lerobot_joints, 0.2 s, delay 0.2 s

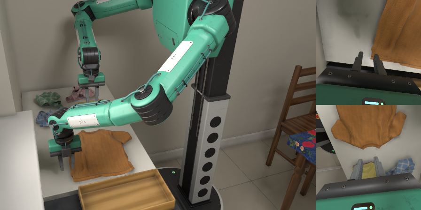R joints 70 30 -102 111 65 -77 -5, 451 -79 966, 0 0 -100, 100 1 0, 29. L joints 58 30 -92 74 67 -66 -41, 608 193 840, -1 0 -100, -100 0 1, 29. Torso joints 838. Base. Camera 679 1141 1633, -36 -80 -49, -92 38 7
{"right_j1.pos": 69.5, "right_j2.pos": 30.3, "right_j3.pos": -101.8, "right_j4.pos": 111.1, "right_j5.pos": 64.8, "right_j6.pos": -76.7, "right_j7.pos": -4.6, "right_grip.pos": 27, "left_j1.pos": 58.0, "left_j2.pos": 30.1, "left_j3.pos": -91.5, "left_j4.pos": 73.7, "left_j5.pos": 67.1, "left_j6.pos": -66.2, "left_j7.pos": -41.2, "left_grip.pos": 26, "t1.pos": 837.6, "forward.pos": 0.0, "left.pos": 0.0, "turn_left.pos": 0.0}

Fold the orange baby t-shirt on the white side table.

{"right_j1.pos": 69.5, "right_j2.pos": 30.3, "right_j3.pos": -101.8, "right_j4.pos": 111.1, "right_j5.pos": 64.9, "right_j6.pos": -76.7, "right_j7.pos": -4.6, "right_grip.pos": 27, "left_j1.pos": 58.7, "left_j2.pos": 30.3, "left_j3.pos": -91.2, "left_j4.pos": 74.9, "left_j5.pos": 67.3, "left_j6.pos": -67.5, "left_j7.pos": -40.5, "left_grip.pos": 26, "t1.pos": 837.6, "forward.pos": 0.0, "left.pos": 0.0, "turn_left.pos": 0.0}
